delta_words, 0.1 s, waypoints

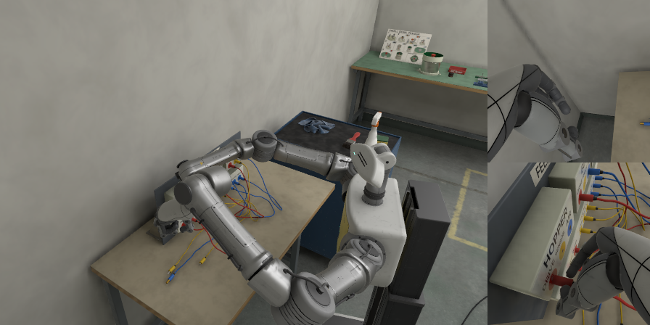R -245 973 1156, -62 78 7, 52 35 78, 5, tips 17 37 122, 19 67 123, 7 49 68, -11 47 60. L -184 710 744, -1 98 18, 100 0 5, 10, tips 17 -32 122, 18 -70 124, 7 -47 80, -11 -43 71. Base. Camera 1171, 0 54 84, 100 -1 0

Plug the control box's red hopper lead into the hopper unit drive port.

R right 12 down 2 near 7 tipaway 1 tipleft 2 open 1t500499499i500499500m500500500r500500500 L right 0 tipaway 0 open 1t500500500i500500500m500500500r500500501 B500500500
